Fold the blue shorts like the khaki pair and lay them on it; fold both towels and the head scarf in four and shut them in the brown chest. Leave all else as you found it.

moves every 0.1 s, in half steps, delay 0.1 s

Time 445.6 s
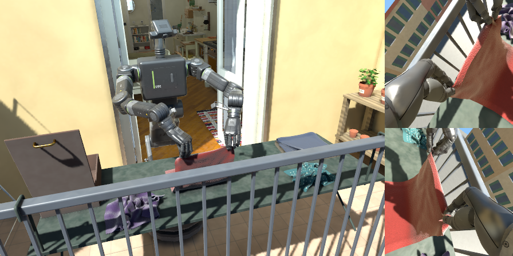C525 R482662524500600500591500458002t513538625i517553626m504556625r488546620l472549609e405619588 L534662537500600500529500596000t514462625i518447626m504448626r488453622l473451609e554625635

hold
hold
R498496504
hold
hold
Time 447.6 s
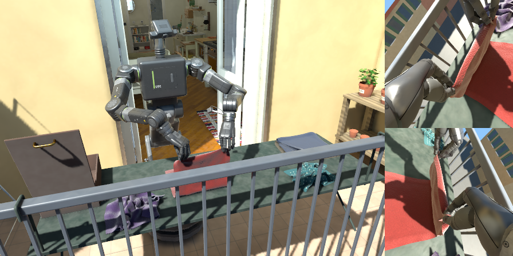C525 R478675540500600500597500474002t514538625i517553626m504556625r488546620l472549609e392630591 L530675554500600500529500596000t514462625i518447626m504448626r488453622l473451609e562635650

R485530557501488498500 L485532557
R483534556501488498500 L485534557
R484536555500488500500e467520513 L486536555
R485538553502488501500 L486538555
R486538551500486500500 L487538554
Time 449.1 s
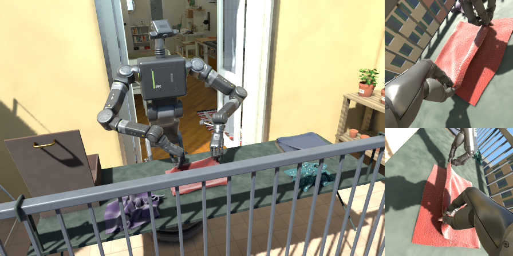C525 R469708575500600500600500502002t514538625i517553626m504556625r488546620l472549609e375649604 L521708589500600500529500596000t514462625i518447626m504448626r488453622l473451609e568647678

R491544527500492500500 L493544528
R495532520500494500500 L495532520
R495518511 L497516510
L497506505
hold
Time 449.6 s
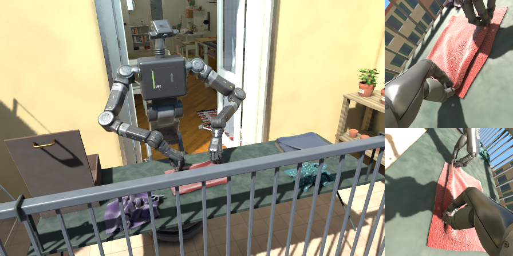C525 R468716579500600500600500506002t514538625i517553626m504556625r488546620l472549609e375652606 L520716593500600500529500596000t514462625i518447626m504448626r488453622l473451609e567650681

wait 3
R500498500 L500498500
R501498498 L501498498
hold
hold
R497498501
hold
R496500503 L498498504
R494500508 L495498506
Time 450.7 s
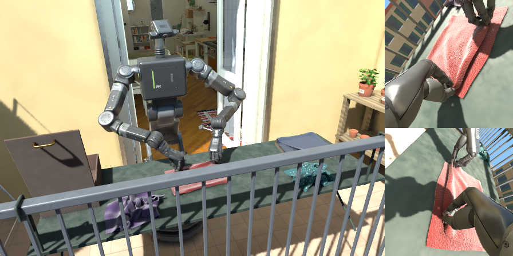C525 R468716578500600500600500506002t514538625i517553626m504556625r488546620l472549609e375652606 L520716593500600500529500596000t514462625i518447626m504448626r488453622l473451609e567650681

R489502513 L492500512
R487502518 L490500515
R487504518 L490500515
R488502516 L490500511
R490502511 L494500508
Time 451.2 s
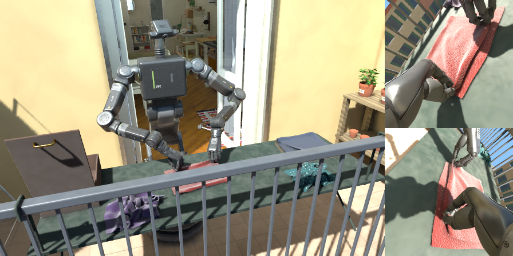C525 R466717581500600500600500505002t514538625i517553626m504556625r488546620l472549609e372653608 L518716596500600500529500596000t514462625i518447626m504448626r488453622l473451609e567650683

hold
L499498502
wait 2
Rt503522491i503485495m500496499r500503501l500502501 Lt503478491i502513495m500504497r500497501l499498501
R496498500t502504497i503500499m500507500r499512502l498513502 Lt502494497i503497500m500493500r500492500l498491501
R494498499t500483500i503520500m500519501r498529502l499525501 Lt501513500i502483500m500482501r499476501l498477501
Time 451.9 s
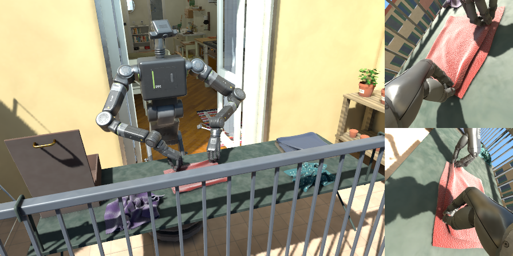C525 R465717582500600500600500506002t515538625i520553626m504556625r488548621l472550610e371653608 L517717596500600500529500596000t515462625i520447626m504448626r488452622l472450610e567651683

Rt499476499i500525499m500517500r499530501l500526500 L499496502t500521500i500479499m500478500r499474500l500474500
R496496500t499474500i500526499m500515500r501522499 Lt499523500i500481498r500480500l501481499
Rt500486500i500514499m500509500l502509499 L499496502t499512500i500490499m500491499l502491499
R496496500t500496500i500505500l501506499 Lr501497499l501496499
Rr500501500l501504499
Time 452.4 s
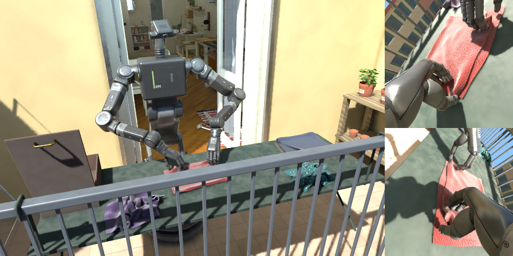C525 R464717582500600500600500506052t515513624i521581625m504578625r488580621l472579610e371653608 L518716596500600500529500596043t515483624i521424625m504425625r487425622l472423610e567650683

R496498500i500499500 L499496502
R496498500
R496496500
R496496500e497492496 L499498502
R496496498
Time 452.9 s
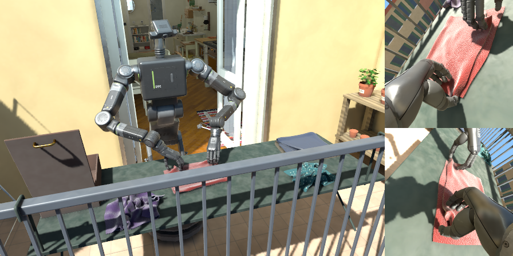C525 R463716582500600500600500506051t515514624i521580625m504580625r488580621l472582609e370652608 L518716596500600500529500596043t515483625i521424625m504424625r488424621l472421609e567650683

R496498498
R496500500 L499498502
hold
hold
hold
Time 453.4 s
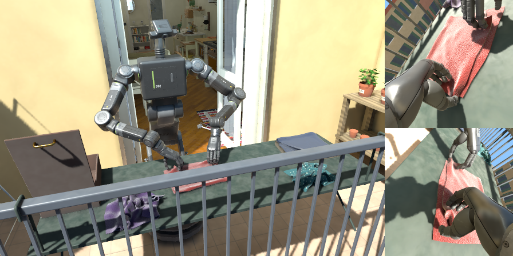C525 R463716581500600500600500506051t515514624i521580625m504580625r488580621l472582609e370651608 L518716597500600500529500596043t515483625i521424625m504424625r488424621l472421609e567650683

R498480504500498500500t500495500i500505500m500505500r500505500l501503500 L501480498499502502500t500505500i500495500m500495500r500494500l500495500
R497462505500496500500 L502460496499506502500t500509500i500491500m500491500r500490500l500491500
R498442508499494497500l500503500 L504442491500512500500
R500438513499490497500m500502500l500503500 L504438488500516500500
R503448517500486500500 L502448483500524500500r500499500
R505466521502484501500 L498466481500530500500
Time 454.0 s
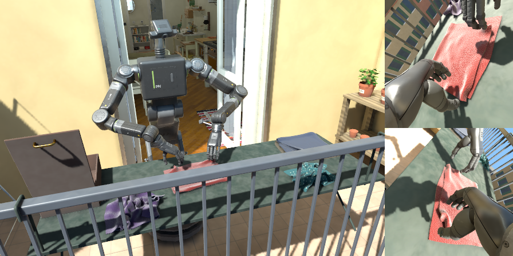C525 R463706583501600500599499511061t515509624i521584625m504585625r487585621l473587609e367647605 L519705595500600500537500593061t515491625i521415625m504416625r488414621l472412609e571643681

R513476522500484500500 L496478476500532500500
R521480526500484500500 L495480473500532500500
R528482529500484500500 L494482468500532500500
R533484532500484500500 L493486465500532500500
R539486535500484500500 L487486462500532500500
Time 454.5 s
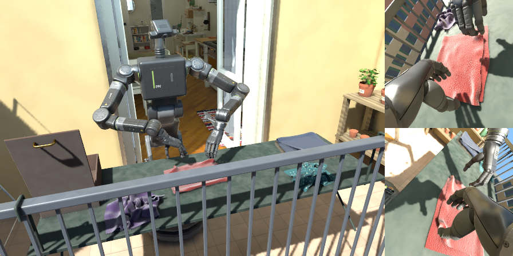C525 R468700589500600500597500525061t515509624i521584625m504585625r487585621l473588609e372647603 L518700588500600500561500579061t515492625i521415625m504415625r488415621l472412609e571640672

R544488537500484500500 L487488460498532499500
R549490540500486500500 L484490456498534499500
R555490543500486500500 L484492452500534500500
R560492546500484500500 L481492448500532500500
R564494547501484498500 L480492445500530500500
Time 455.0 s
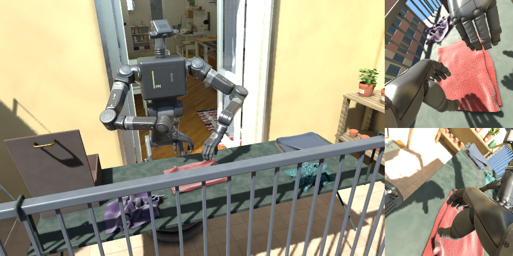C525 R480698599500600500593500537061t515509624i521584625m504585625r487585621l473588609e384648601 L515698577500600500581500559061t515492625i521415625m504415625r488415621l472412609e564641658

R554496540500488500500e555500494 L480494454498526499500
R540496531500492500500 L484496465498520499500
R522496518 L488498483
L494496495500504500500
hold
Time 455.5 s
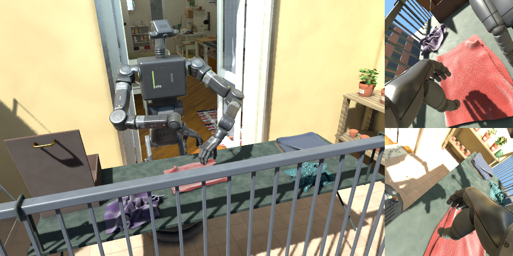C525 R491698606500600500590500544061t515509624i521584625m504585625r487585621l473588609e393648600 L511698568500600500589500545061t515492625i521415625m504415625r488415621l472412609e557641649

hold
hold
B502502495
R497498501500498500500 B507507482
B514513463
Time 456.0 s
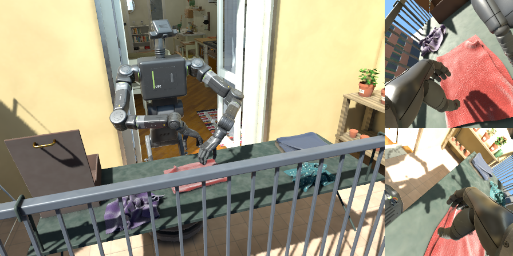C525 R490698605500600500590500543061t515509624i521584625m504585625r487585621l473588609e393649601 L510697566500600500590500543061t515492625i521415625m504415625r488415621l472412609e558641646

B521518447
R504500497500500500500 B525521439
R504500497 B524521441
B519517451
B512511468
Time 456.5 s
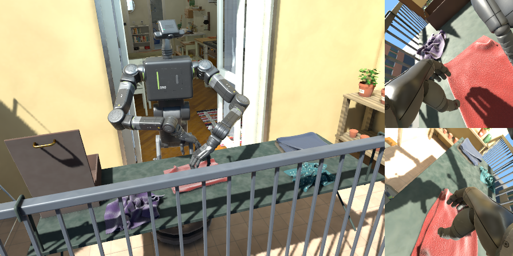C525 R487698588500600500597500525061t515509624i521584625m504585625r487585621l473588609e390648604 L499698546499600501597501525061t515492625i521415625m504415625r488415621l472412609e560641616

hold
hold
hold
hold
hold
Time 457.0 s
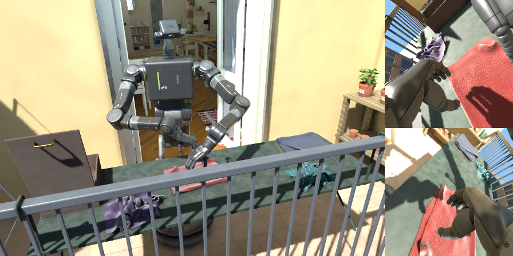C525 R485697588500600500597500523061t515509624i521584625m504585625r487585621l473588609e389649605 L496697546500600500597500522061t515492625i521415625m504415625r488415621l472412609e560641613

hold
hold
hold
hold
hold
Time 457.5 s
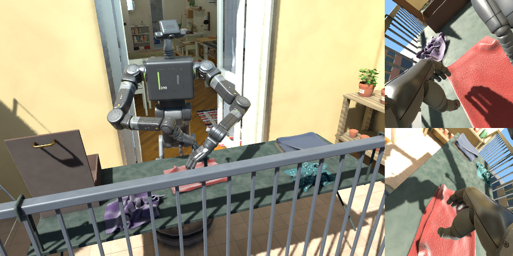C525 R485698588500600500597500523061t515509624i521584625m504585625r487585621l473588609e389648604 L496698545500600500597500522061t515492625i521415625m504415625r488415621l472412609e560641613

hold
R500510500 L499510502
R500522500500498500500 L501522503500498500500
R501540498500496500500 L502540505500496500500
R502550496500494500500 L503548504498494499500
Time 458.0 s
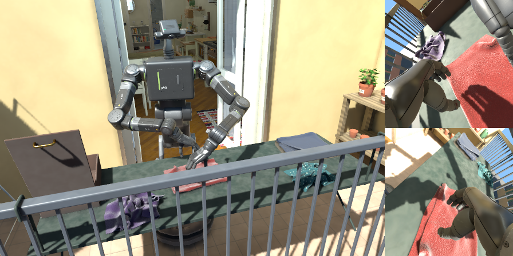C525 R485702587500600500597500524061t515509624i521584625m504585625r487585621l473588609e390650605 L497702545499600500597500524061t515492625i521415625m504415625r488415621l472412609e559643614

R504558497500494500500 L502556505498494499500
R504556497 L503556504498494499500
R501546498498496499500 L502546505500496500500
R501534498 L501532503500496500500
R500516500 L501516503
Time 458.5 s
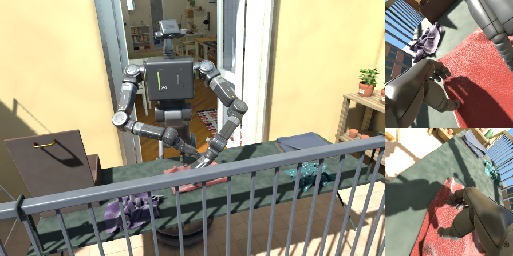C525 R486714586500600500596500528061t515509624i521584625m504585625r487585621l473588609e394654608 L498715546500600500596500528061t515492625i521415625m504415625r488415621l472412609e557648616

R499506502
R497498501500500500500
hold
L497498501
R499500502 L497500501
R499502502 L497502501
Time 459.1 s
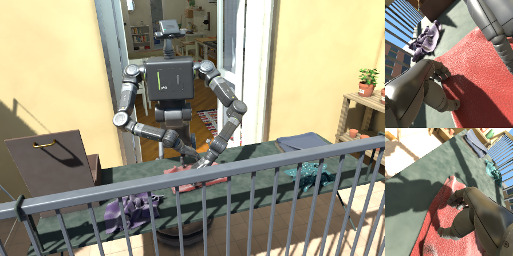C525 R486715586500600500596500528061t515509624i521584625m504585625r487585621l473588609e395655608 L498716546500600500596500528061t515492625i521415625m504415625r488415621l472412609e556648616

R498506504 L499504502
R498506504 L499506502
R499506502 L499506502
R498506499 L496506503
R497506501 L497506501
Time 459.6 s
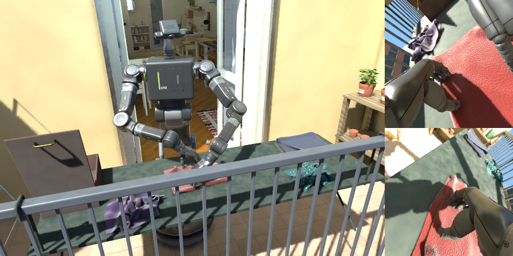C525 R487717586500600500596500528061t515509624i521584625m504585625r487585621l473588609e395655609 L498717546500600500596500528061t515492625i521415625m504415625r488415621l472412609e555649616

R499506502 L499506502
R499506502 L499506502
L499506502
L499506502
R497504501 Lt501499500m500499500
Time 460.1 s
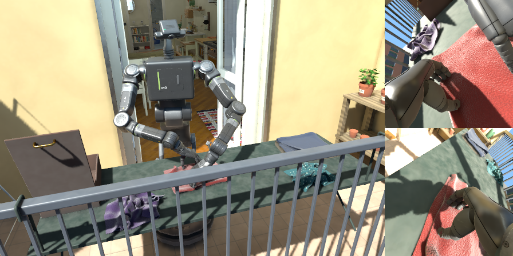C525 R487718586500600500596500528061t515508624i521584625m504585625r487585621l473588609e396656609 L498718546500600500596501528061t515492625i521415625m504416625r488415621l472412609e555650616

R497506501
Ri500501500m501501500 L501506503
Rt500501500
hold
Lm500499501r500499501
Ri499501500 Lt500498500
Rt500501500
Rt500503500i500497500m500498500r500497500l500498500 Lt500497500i500503501m500502501r500503500l500503500
Rt500505500i500495500m500495500r500495500l500496500 Lt500495500i500506500m500505500r500504500l500505500
Li500505500r500504499l500505500
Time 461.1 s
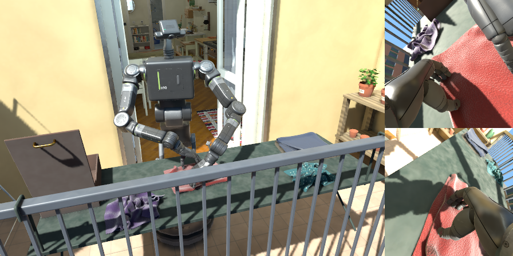C525 R487718586500600500596500528059t515509624i521583625m504584625r488583621l473585610e396656609 L498718546499600499596501528059t515491624i521417626m504417626r488416622l472415609e555650616

R496506503t500505500i500495500m500495500r500495500l500497500 Lt500495500i500504500m500505500r500505500l500505500
Rt500505500i500495500m500495500r500495500l500496500 Lt500495500i500505500m500505500r500505500l500505500
Ri500495500r500495500 Li500505500m500505500r500505500l500505500
Rt500505500i500495500m500496500r500495500l500497500 Lt500496500i500505500m500505500r500505500l500505500
Ri500495500m500496500r500495500l500497500 Lt500496500i500505500m500505500r500505500l500505500
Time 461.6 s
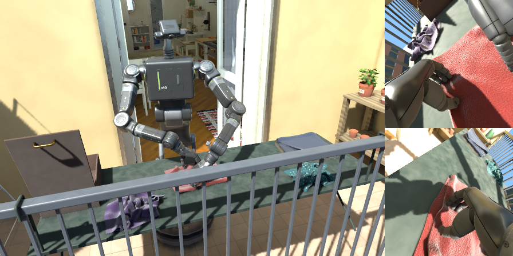C525 R487718586501600500596500528049t515513624i521577625m504578625r488575621l473580609e396656609 L498719546499600499596501528048t515486624i521423625m504424625r488423622l472423609e555650616

Rt500505500i500495500m500496500r500495500l500497500 L500508504t500495500i500505500m500505500r500505500l500505500
R497508501t500505500i500495500m500496500r500495500l500497500 Li500505500m500505500r500505500l500505500
Rt500505500i500495500m500496501r500495500l500497500 L501506503t500495500i500505500m500504500r500505500l501505500
R496506503t500505500i500495500m500496501r500495500l500496500 L501506503t500495500i500505500m500504500r500505500l501505500
Rt500505500i500495500m500496500r500495500 Lt501494500i500505500m500504500r500505500l500505500
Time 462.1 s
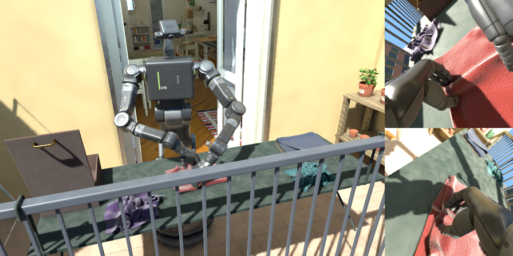C525 R487718586501600500596500528039t514518624i521571625m504572625r488568621l473575609e396656609 L497719546499600500596501528037t515482625i521430625m504430625r488430622l473431609e554650616

Rt501505500i500495500m500495500r500495500l500496500 Lt500494500i500505500m500504501r500505500l500505500
Rt501505500i500495500m500495500r500495500l500496500 Lt500494500i500505500m500504501r500505500l500505500
Rt501506500i500495500r500495500l500496500 Lt500494500i500505500m500504501r500506500l500505500
Rt501506500i500495500m500496500r500495500l500495500 Lt500494500i500506500m500505500r500506500l500505500
Rt500506500i500495500m500496500r500495500l500495500 Lt500493500i500506500m500505500r500506500l500505500
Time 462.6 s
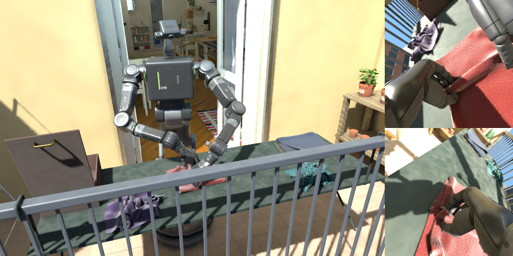C525 R487718586500600500596500528027t515523625i521565626m504565625r488561622l473569610e396656609 L497718546499600499596501528024t515476625i521436626m504437625r488438622l472438609e554650616

Rt500506500i500494500m500496501r500495500l500495500 Lt500493500i500506500m500505500r500506499l500505500
Rt500507500i500494500m500496501r500495500l500494500 Lt500492500i500506500m500505500r500506499l500505500
Rt501508499i500493499m500495500r500494500l500494500 Lt500491499i500507499m500505500r500506499l500505500
Rt501504499i500492499m500494499r500494500l500494500 Lt500496499i500508499m500505500r500505500l500506500
Ri500492499m500494499r500494499l500494500 Li500508499m500506500r500505500l500506500
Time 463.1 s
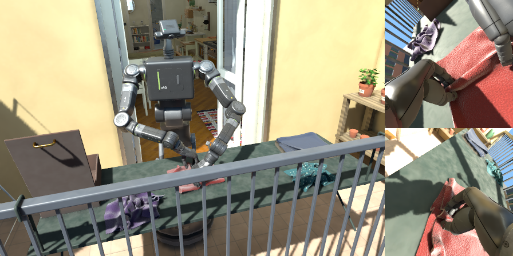C525 R487718586500600500596500528018t514526625i521558626m504559625r487554622l472560610e396656609 L497718546499600499596501528014t515472626i521443626m504443626r488445622l472446609e554650616

R497506501m500495500r500493499l500494500 Lm500506500r500506500
Ri500493499m500495500l500494500 Li500508498m500506499r500506499l501503500
Ri500498500m500495500l500494500 Li500508498m500506499r500506499
R495508502m500494500l500494500 Lm500506499
Ri500500499m500494499 Lt500492498i499502499m500501499
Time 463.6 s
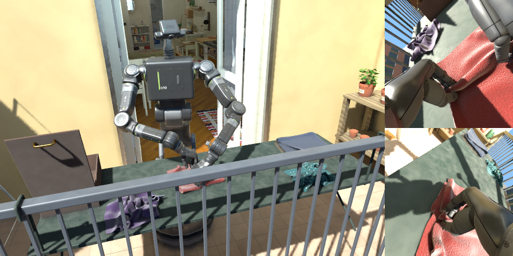C525 R487718586501600500596500528014t514524625i521554626m504553626r487548622l472551610e396656609 L497718546499600499596501528010t515475625i522450626m504449626r487451622l473451610e554650616

Rm500494499 Lt501481496i499506498m500503498
Rt502511498i500495498m500498498 Lt502471492i498511496m500506497
Rt503521495i499490497m500496497 L503506504t503466489i498514494m501508497
Rt504530491i498485495m500494496 Lm501507497
R495506502t504530490i498485494m500493496 Lt503468488i498515493m501508496
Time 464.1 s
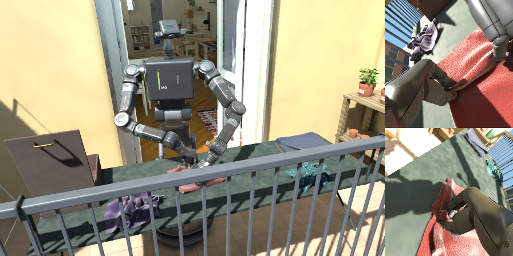C525 R487718586500600499596500528009t513528624i521552626m504552625r487548622l472549610e396656609 L497718546500600499596501528005t517470625i525451625m505450625r487451622l473451609e555650616

Rt504529490i499485494m501492496
Ri500484493m501491496
Li499517492m500509496
Rt504528490
R496508503i499483493 L502508501
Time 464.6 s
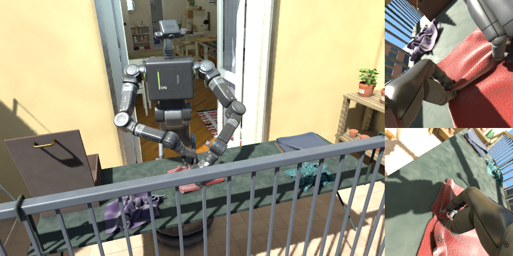C525 R487718586500600499596500528007t513530624i520552626m504551626r487548622l472549610e396656609 L497718546500600500596501528004t515469625i520449626m503450625r487452622l473451609e555650616

Rm501491496
Rm501490496 L501506503i499517493
Rt505529490
R495506502i502483493
Lt503468488
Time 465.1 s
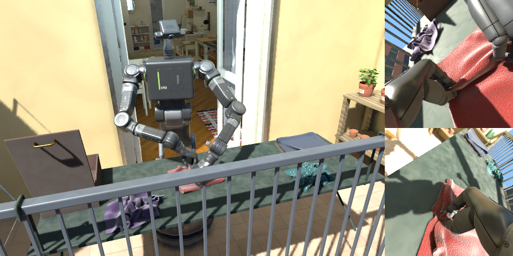C525 R487718586500600499596500528006t513530624i518552626m504551626r487548622l472549610e396656609 L497718546500600500596501528004t516470625i522451625m503451625r487452622l473451609e555650616

Rm501490496
Rt505530489i500482492
Lm502509496
Rm501490495 L501508503
hold
Ri496484493 L501506503
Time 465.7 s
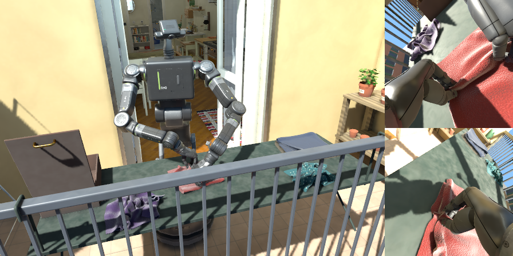C525 R487718586501600499596500528005t514530625i524550626m505550626r487548622l472549610e396656609 L497718546500600499596501528004t516470625i523451625m505451626r487452622l473451609e554650616

hold
hold
Rt504531489i498483493m500489495
hold
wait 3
R494494504 L501494503
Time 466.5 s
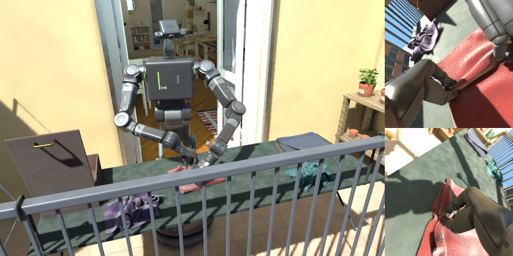C525 R487718586500600499596500528005t513530625i519550625m505550627r487548622l472549610e396656609 L497718546500600500596501528004t516470625i523451625m505451626r487452622l473451609e554650616

R495478502 L501478503
R496456503 L501456503
R499438502 L499436502
R498428504 L497426501
R499426502502500501500 L499424502501500498500
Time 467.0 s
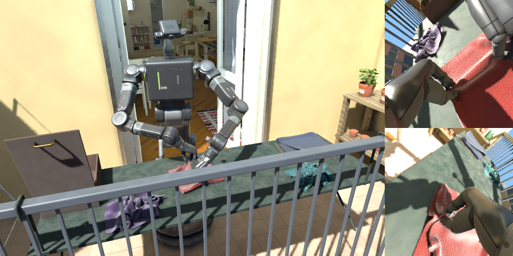C525 R487708586500600500596500528005t513530625i519550625m505550627r487548622l472549610e393652606 L498708546500600500596500528004t516470625i523451625m506451626r487452622l473451609e559646616

R499428502 L499426502
R499430502502498501500 L501428503
R501430507 L504430506500498500500
R505430512500498500500 L508430511500496500500
R508430515500498500500 L513430515e531468504
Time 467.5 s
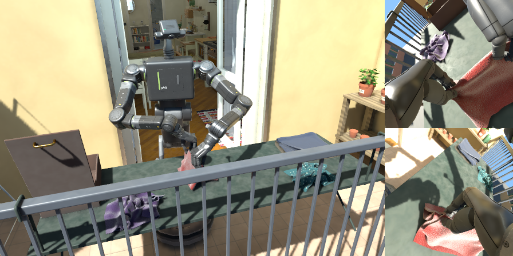C525 R487690587500600501596500529005t513530625i519550625m505550627r487548622l472549610e392646602 L499691547500600500595500530004t516470625i523451625m506451626r487452622l473451609e565639616

R513432515500496500500e508470479 L518432518500498500500
R515436519e512470479 L521436520500498500500
R521438521500496500500 L524436523500496500500
R526444524 L532444525
R532448525500496500500 L540448527500496500500
